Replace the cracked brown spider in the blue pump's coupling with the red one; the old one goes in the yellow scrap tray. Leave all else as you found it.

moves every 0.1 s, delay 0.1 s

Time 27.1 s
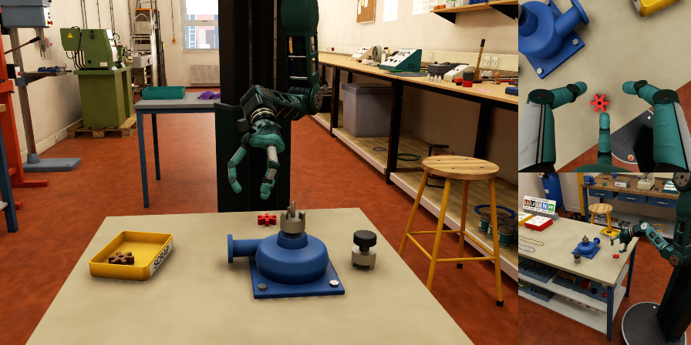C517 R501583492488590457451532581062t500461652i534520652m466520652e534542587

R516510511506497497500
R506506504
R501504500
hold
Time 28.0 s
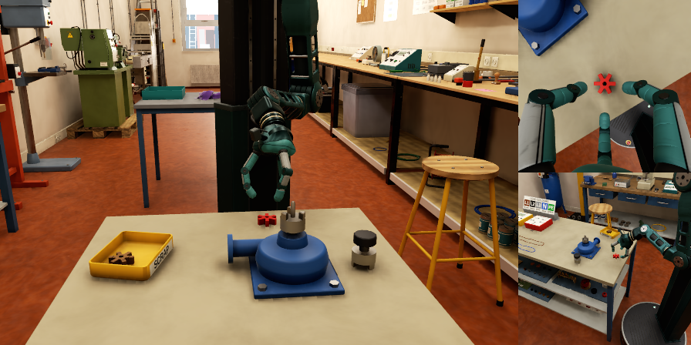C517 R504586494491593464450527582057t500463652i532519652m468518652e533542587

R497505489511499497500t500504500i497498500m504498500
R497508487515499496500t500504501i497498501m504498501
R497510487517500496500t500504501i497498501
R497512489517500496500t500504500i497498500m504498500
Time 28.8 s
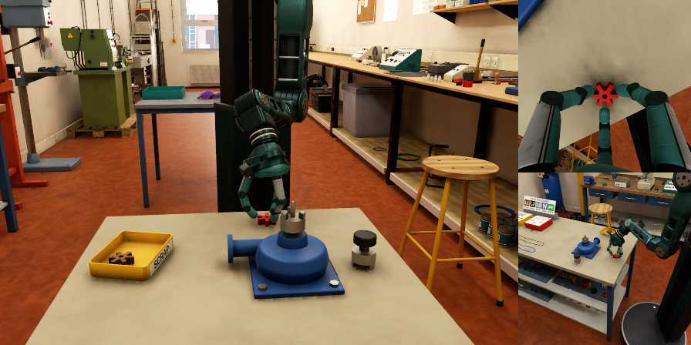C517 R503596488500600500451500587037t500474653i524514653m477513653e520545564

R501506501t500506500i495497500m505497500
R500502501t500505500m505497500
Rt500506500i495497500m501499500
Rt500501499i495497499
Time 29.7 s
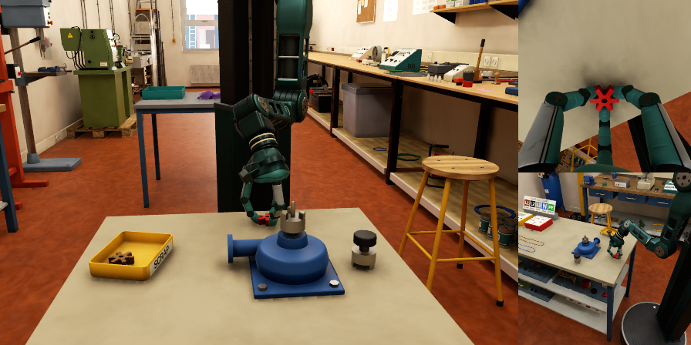C517 R503597489500600500451500587028t500478653i519511653m480511653e520545564

Ri487492493
hold
hold
R500494500i488493495
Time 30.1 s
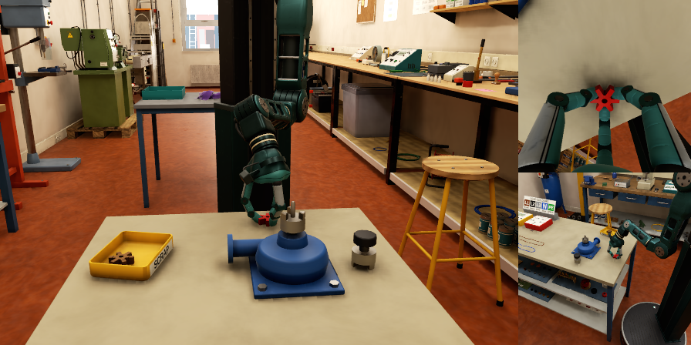C517 R503598489500600500451500587023t500480652i517510652m483510652e520545564

R500487499
R500476497500502500500
R501466494500505500500
R502459486500508500500
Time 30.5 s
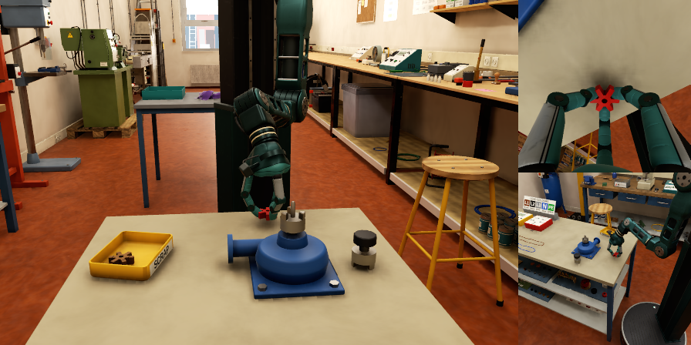C517 R503588487500600500454500589023t500480652i517510652m483510652e520545562

R504456477500509500500
R506460469501508500500
R506465462501508500500
R507471457500509500500
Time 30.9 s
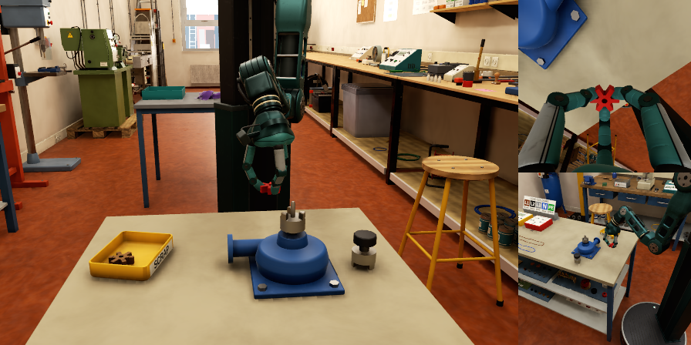C517 R505570475500600501466499594023t500480652i517510652m483510652e516542547

R508477454500509500500
R509482452500509500500
R509485450499509500500
R509489449499509500500
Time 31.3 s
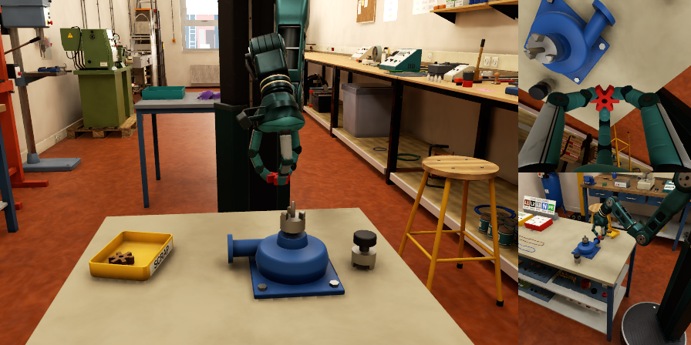C517 R509562454500600501479499598023t500480652i517510652m483510652e515534528

R509494450499508500500
R508499457499507500500
R506503465499506500500
R503504480499504501500
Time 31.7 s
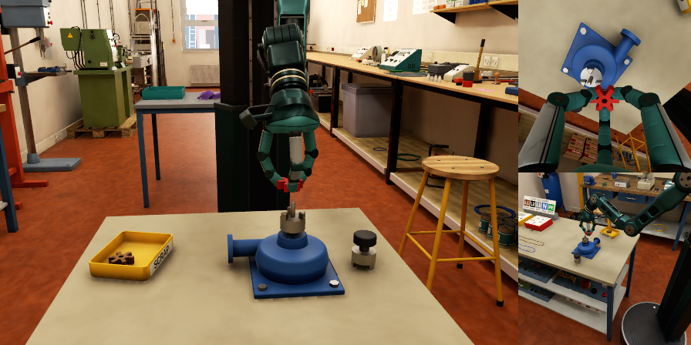C517 R512561436501600501489499599023t500480652i517510652m483510652e517524514

R501504492
hold
hold
hold
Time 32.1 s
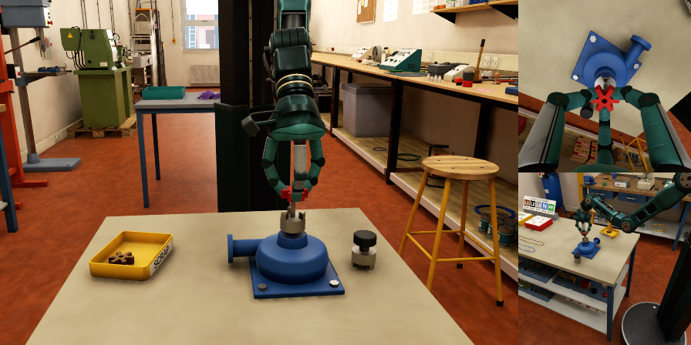C517 R513562432500600500492500600023t500480652i517510652m483510652e517523512

hold
R500501500
R499503500
R499504500
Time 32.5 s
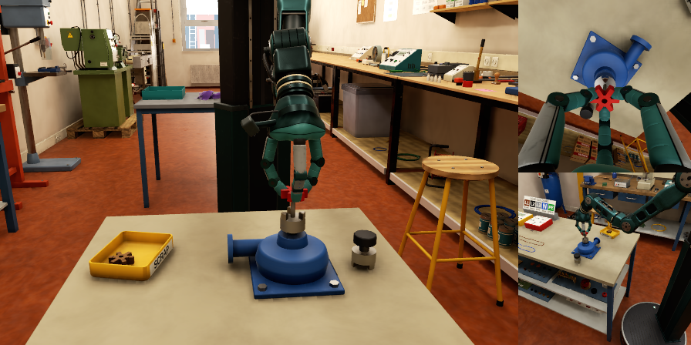C517 R513563432500600500492500600023t500480652i517510652m483510652e517524513

R499505500
R500505500
R500505500
R500505500
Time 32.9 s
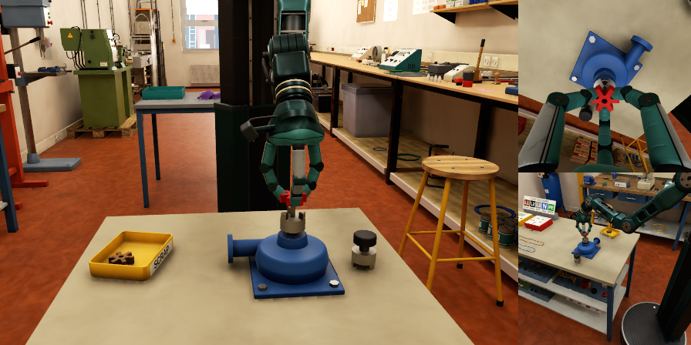C517 R512565432500600500492500600023t500480652i517510652m483510652e517524513

R500505500
R500505500
R500505500
R500506501
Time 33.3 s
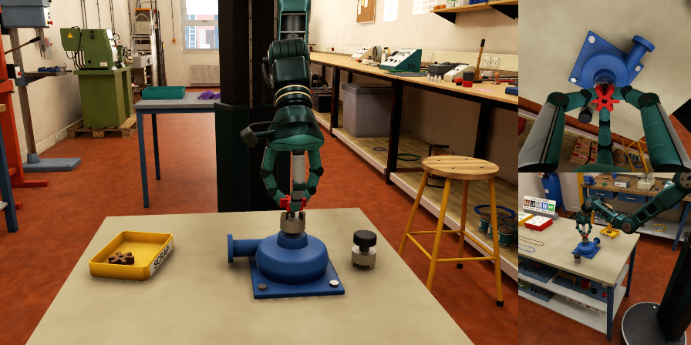C517 R512567432500600500492500600023t500480652i517510652m483510652e517524514

R500505501
R501505500
R501505500
R500506500
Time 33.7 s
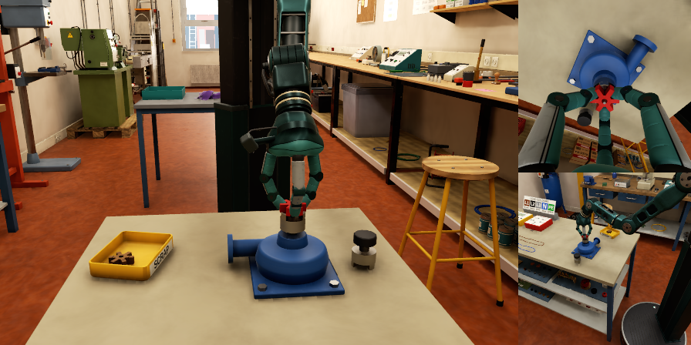C517 R513570432500600500492500600022t500480652i516509652m483510652e517525514

R500506500
R500505500
hold
hold
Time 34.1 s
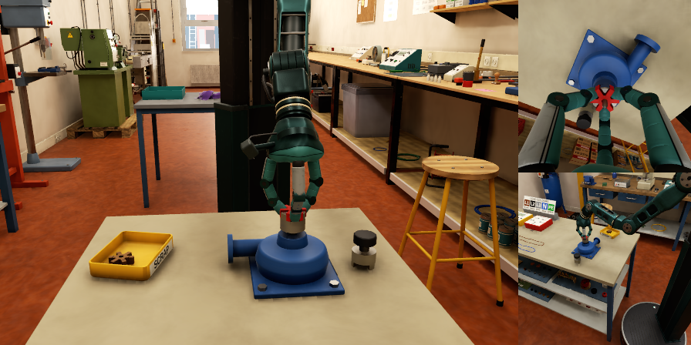C517 R512571432500600500492500600022t500480652i516509652m483510652e517525514

Rt500505498i494497497m506497497
R500501500t500501500i500500501m501500500
Rt500499500i501500500m499500500
Rt500498500i502501500m499501500
Rt500498500i502501500m498501500
Rt500497500i503502500m497502500
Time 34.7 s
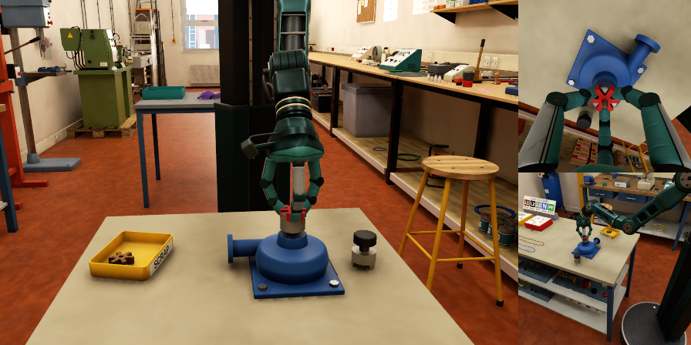C517 R513571432500600500492500600027t500477653i518511652m481511652e517525514

R500499500t500491499i509505500m492505500
R500495500t500484499i516509500m485509500
R500487500t500480500i522513500m480511500
R501482501499499499500t500482500m483510500
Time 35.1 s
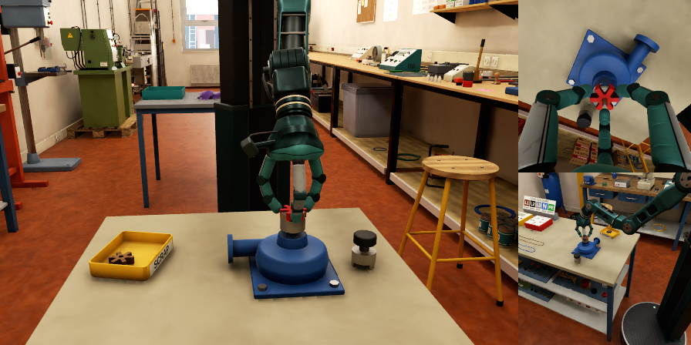C517 R513568432500600500491500600065t500460652i535520652m465520652e517525514

R507481504496495499500i510506500m490506500
R514483507493490499500t500495500
R521488510491486499500
R526492511489485500500
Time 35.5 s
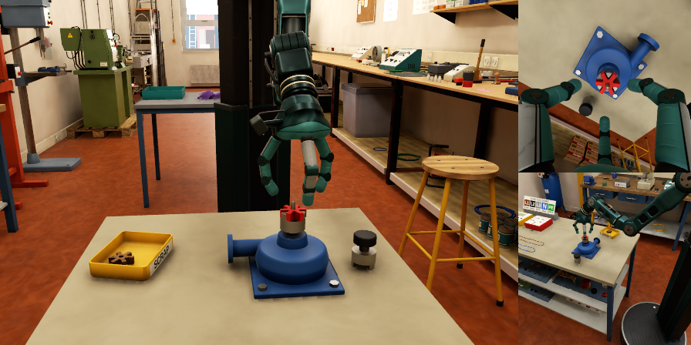C517 R518561435502600491478510597080t500452652i542524652m458524652e518529519

R528495512489485500500
R528498512489485501500
R527502512489485501500
R527505512489485502500
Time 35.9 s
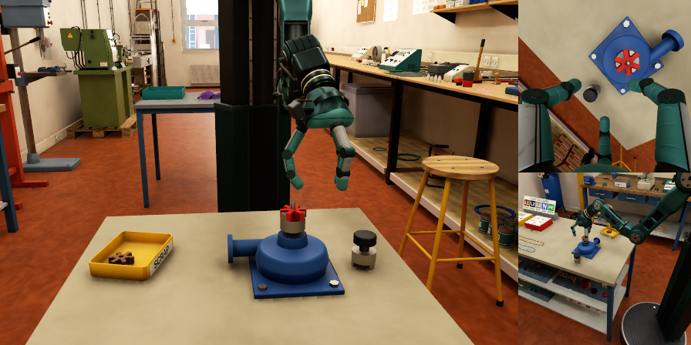C517 R532561440505596472454527585080t500452652i542524652m458524652e522536530

R527509512489485502500
R525513511488485503500
R521518510488486504500
R517522508489487504500
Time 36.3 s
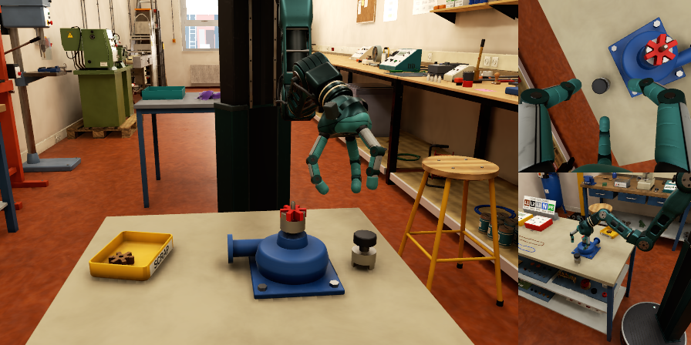C517 R542567444507590457435537567080t500452652i542524652m458524652e524541542

R512523505490488504500
R506521503491490504500
R502514502494493502500
R500506500497497501500
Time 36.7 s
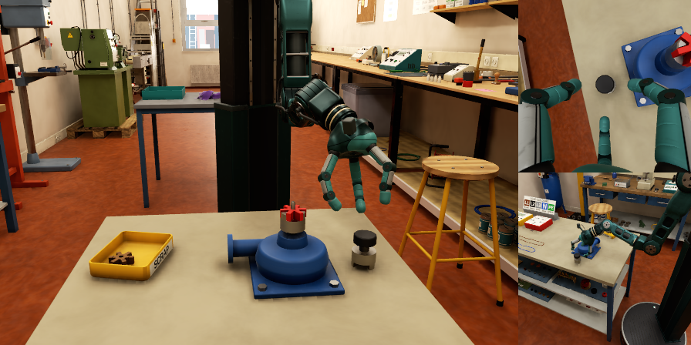C517 R545574445509585449426541554080t500452652i542524652m458524652e523543549

R500502500
R500501500
hold
hold
R501500498503499500500t500503500i498499500m502499500
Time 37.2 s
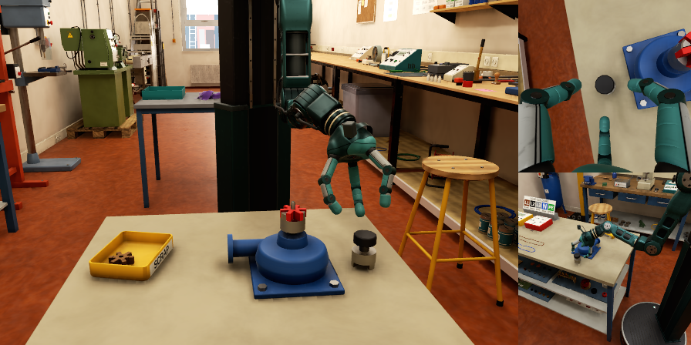C517 R545575445509585448426541553080t500452652i542524652m458524652e523543550

R501501494507499501500t500505500i496498500m504498500
R501503490512499503500
R502505488516499503500t500505500i496498500m504498500
R503506487517499503500t500504500i496498500m504498500
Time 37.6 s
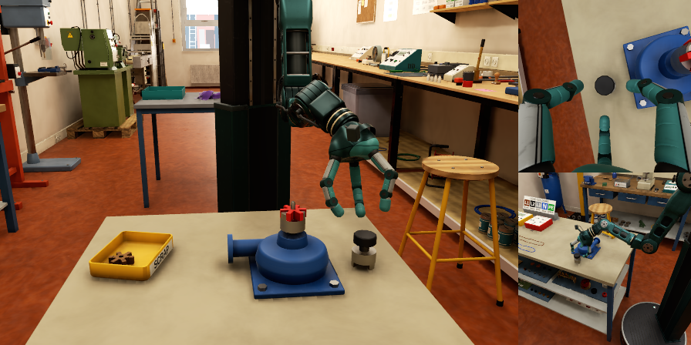C517 R545576442507593463424529558071t500457652i538522652m462522652e524539538

R503507488517499504500t500504500i496498500m504498500
R502508490518499504500t500504500i496498500m504498500
R501510492517499503500t500504500i496498500m504498500
R501513495515499503500t500504500i496498500m504498500
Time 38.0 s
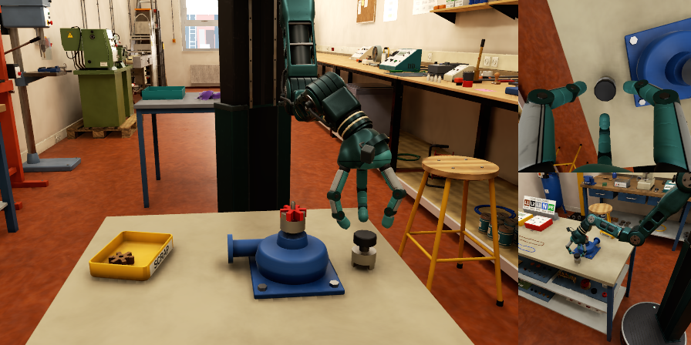C517 R546579438503599485422511561062t500461652i534520652m465520652e526530521

R501515498512499502500t500504500i496498500m504498500
R500513500507500501500t500504500i496498500m504498500
R500510500t500504500i496498500m504498500
R500506500t500504500i496498500m504498500
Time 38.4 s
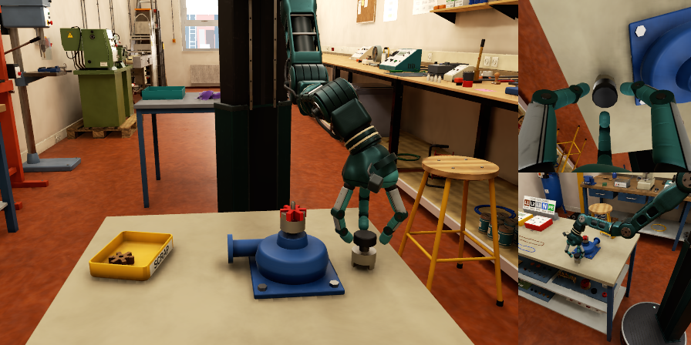C517 R546586438500600501421500562051t500467652i529517652m470517652e527525514

Rt500504500i496498500m504498500
Rt500504500i496498500m504498500
Rt500504500i496498500m504498500
Rt500504500i496498500m503498500
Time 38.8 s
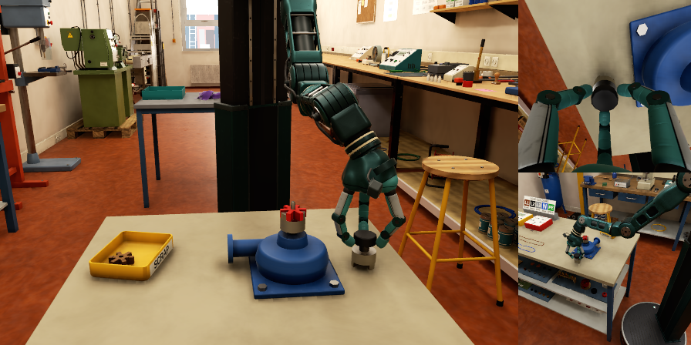C517 R546587438500600500421500562041t500472652i525515652m475515652e527525514

Rt500499500i496498500m503498500
Ri501500500m503498500
Rm504498500
Rt500506498i493496497m506497498
Rt500517494i478488490m519489491
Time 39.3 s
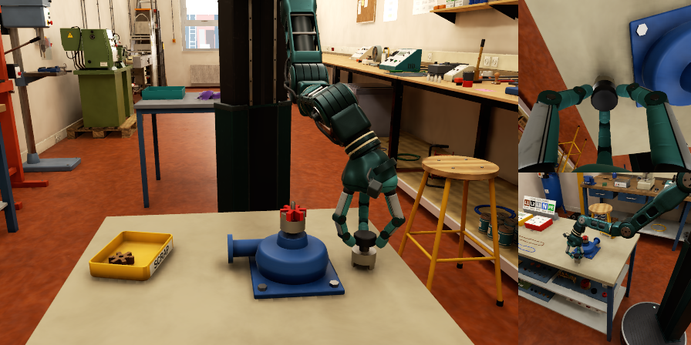C517 R546587438500600500421500562038t500471652i525514652m478513652e527525514

Rt500527488i467481480m530483480
Rm530483480
R500498500t500519491i475486486m523487486
R500494500t500519492
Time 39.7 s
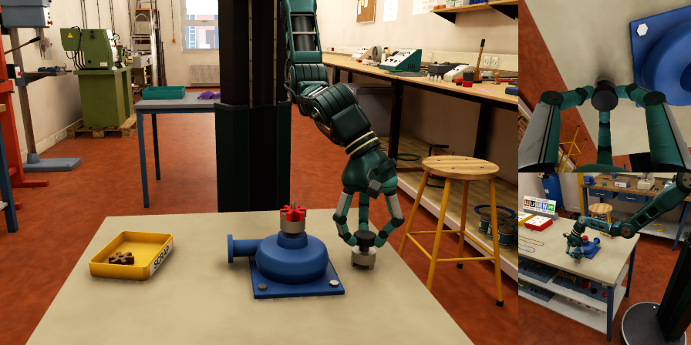C517 R546586438500600500421500562034t500474652i523513652m479512651e527525515

R500486500t500520491i473485485m524486486
R499475499500504500500t500523489i470483482m527484483
R497465499500508500500t500526487i467481479m530483480
R492457499500511500500t500527486i466481477m532482478
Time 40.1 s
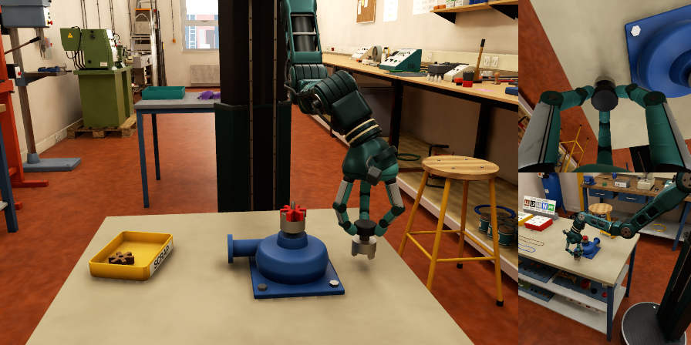C517 R545577438500600500425500566034t500474652i523513652m479512651e527526515

R487453498500513500500i466481477
R481454497500514500500i466481477
R475457496501514500500
R468462494501514500500
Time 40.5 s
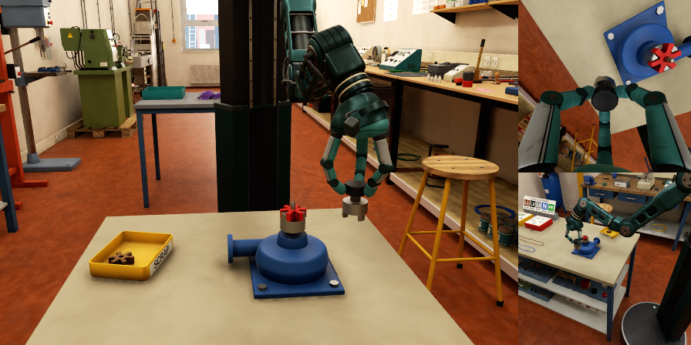C517 R536556436501600500442500582034t500474651i523513652m480512651e524523512

R462467493500514501500
R457477493500513501500
R456487493500513500500
R464500495500511500500
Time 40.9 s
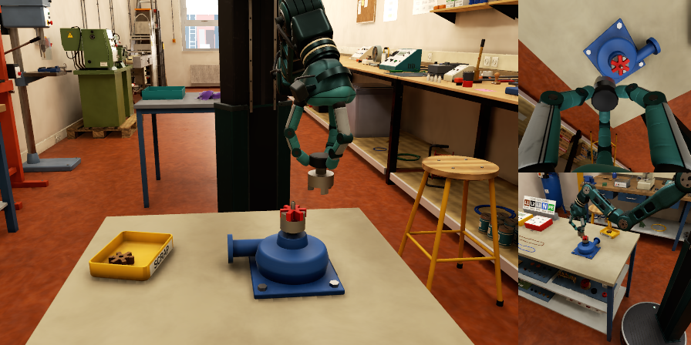C517 R517547433501600500460500592034t500474651i523513652m480512651e517519508

R475509496500508500500
R488510498500505500500
R497506500
R500502501500501501500i465481477m531483478
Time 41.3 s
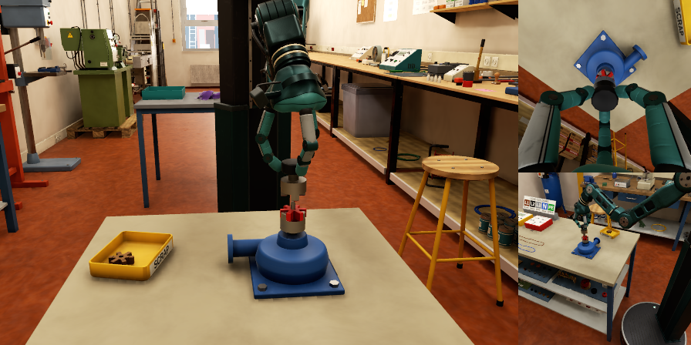C517 R513552432501600500466500594034t500474651i523513652m480512651e514520509

Ri465481477m532483478
Ri465481477
Ri465481477m531483479
R501500500i465482477m531483479
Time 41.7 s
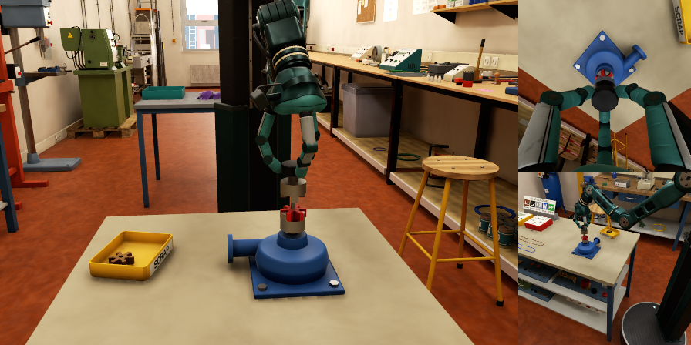C517 R512551432500600500466500594034t500474651i523513652m480512651e515520509

R501501501500498500500i465482477m531483479
R501503502500496500500i465482477m531483479
R500504501i465482477m531483479
R500505500i465482477m531483479
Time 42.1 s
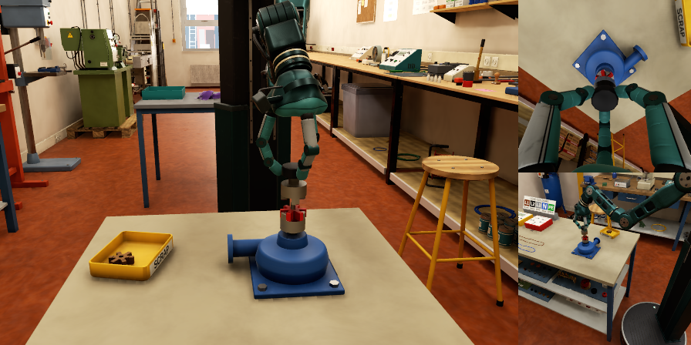C517 R513553432500600500463500593034t500474651i523513652m480512651e514520509

R500504500i465482477m531483479
R500504501i465482477m531483479
R500504501i465482477m532483479
R500504501i465482477m532483479
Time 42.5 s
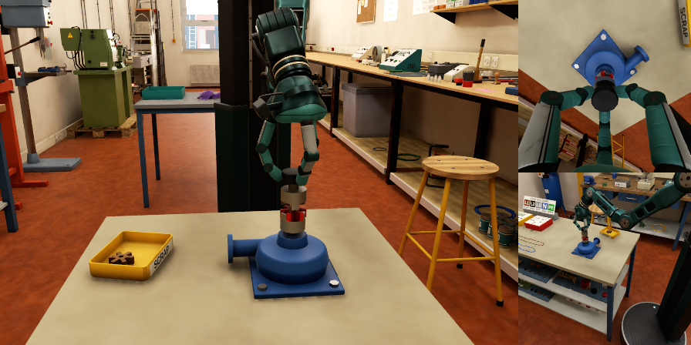C517 R513556432500600500463500593034t500474651i523513652m480512651e515521510

R500504500i465482477m532483479
R500505500i465482477m531483479
R500505500i465482477m531483479
R500504501i465482477m532483479
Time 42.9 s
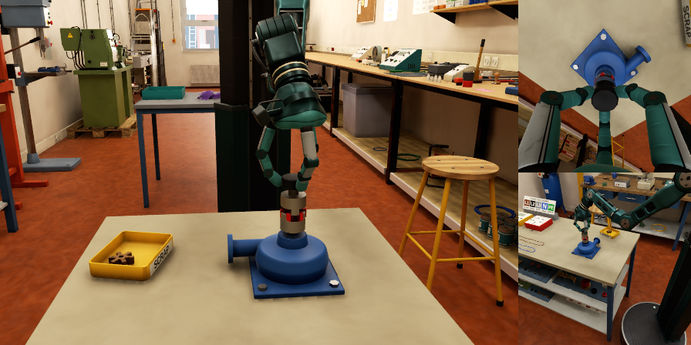C517 R513558432500600500463500593034t500474651i523513652m480512651e515521510

R501504501i465482477m532483479
R501504501i465482477m532483479
R500502500i464482477m532483479
Ri464482477m532483479
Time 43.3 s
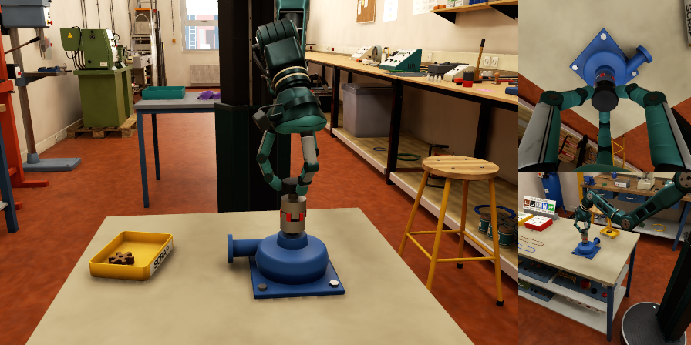C517 R513559432500600500463500593034t500474651i523513652m480512651e515522511

R500501500500500500500i464482477m532483479
Ri464483477m532483479
Ri464483477m532483479
R500502500t500521491i472486485m525487486
Rt500507497i490495496m509495496
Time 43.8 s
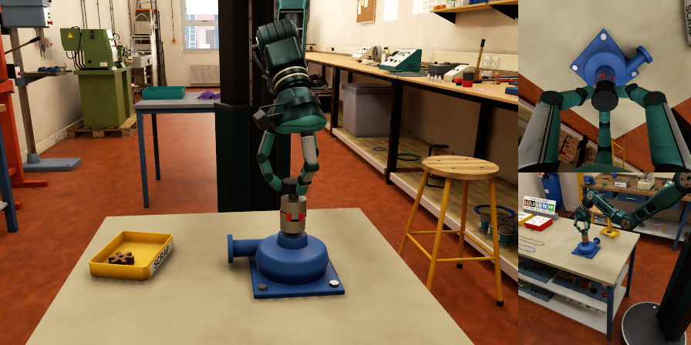C517 R513559432500600500463500593034t500474651i523513652m479512651e515522511

R500501500t500499500i500500501m499500500
Rt500499500i501501500
Rt500499500i501501500m499501500
Rt500498500i501501500m499501500
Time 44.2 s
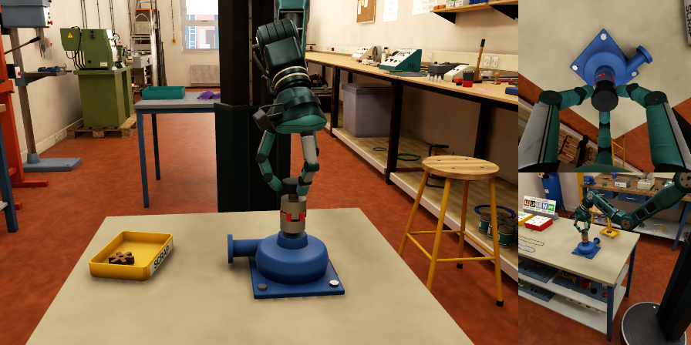C517 R513559432500600500463500593039t500472652i525514652m477513652e515522511

Rt500494500i504503500m494503500
R500498500t500487500i511506499m487507500
R500494500t500484501i514508500m484509501
R500487500t500483500i515509500m484509500
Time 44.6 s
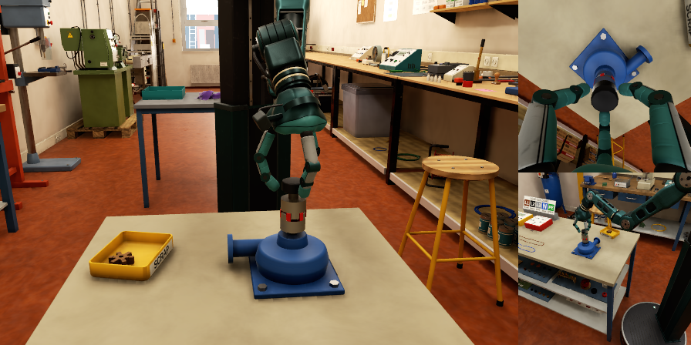C517 R513558432500600500463500593067t500457652i536521652m464521652e515522511

R500482500499500500500t500489500m489506500
R500483503494500500500
R501488507489500501500
R501490512486500501500
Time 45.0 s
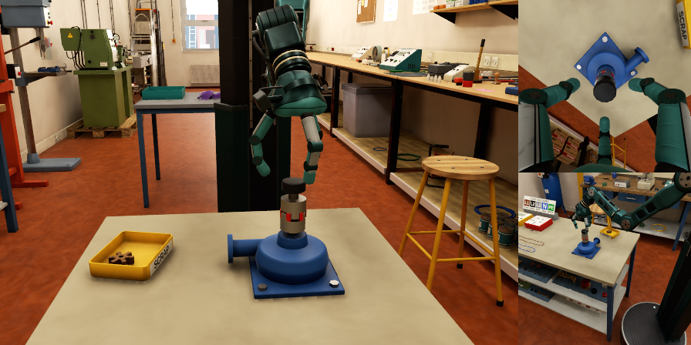C517 R513552433499600491463508593084t500449652i543525652m457525652e515524514

R501490516484500501500
R501491519483500501500
R502491522484500501500
R502491527484500501500
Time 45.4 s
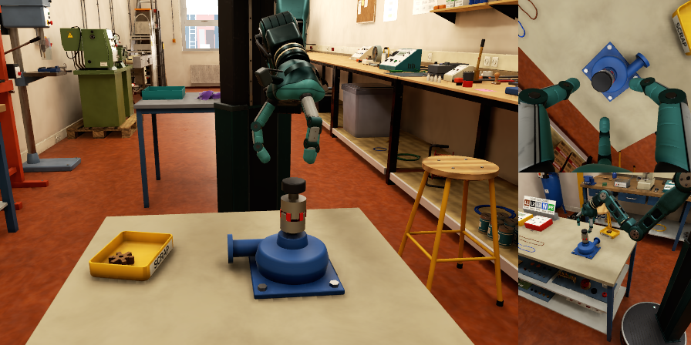C517 R514547442498593464463533587084t500449652i544525652m456525652e516535529

R502490533484500501500
R503490538484500502500
R503490540484500502500
R503492533486500501500
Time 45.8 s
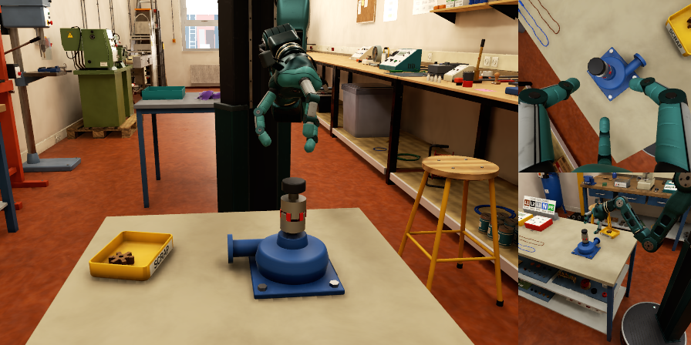C517 R514543456496583444462550578085t500449652i544525652m456525652e520543553

R502495522490500500500
R501499511494500500500
R500500504
hold
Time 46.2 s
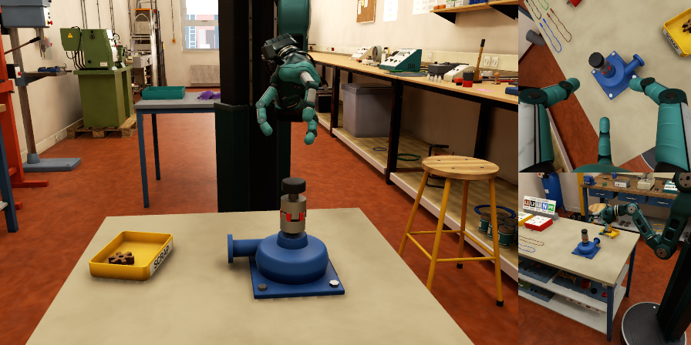C517 R515541462496577436462558572085t500449652i544525652m456525652e522545565

hold
hold
hold
hold
